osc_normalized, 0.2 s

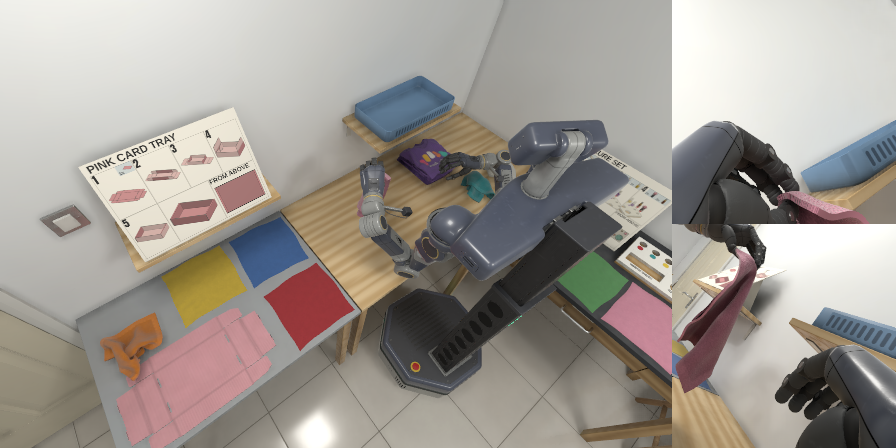R 409 -184 202, 32 70 -64, 27 58 77, 47, tips 15 16 125, 21 78 126, 4 78 126, -13 78 122, -27 80 109. L 423 189 402, 67 -54 -52, -48 22 -85, 2, tips 14 -43 121, 21 -60 125, 4 -60 125, -13 -56 122, -28 -57 109. Base. Camera -188 747 1225, 49 -32 -81, -52 -85 2

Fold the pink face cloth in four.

[0.000, 0.000, 0.000, 0.000, 0.000, 0.000, 0.02, 0.000, 0.000, 0.000, 0.000, 0.000, 0.000, 0.000, 0.000, 0.000, 0.000, 0.000, 0.000, 0.000, 0.000, 0.000, 0.000, 0.000, 0.000, 0.000, 0.000, 0.000, 1.00, 0.000, 0.000, 0.000, 0.000, 0.000, 0.000, 0.000, 0.000, 0.000, 0.000, 0.000, 0.000, 0.000, 0.000, 0.000, 0.000, 0.000, 0.000]
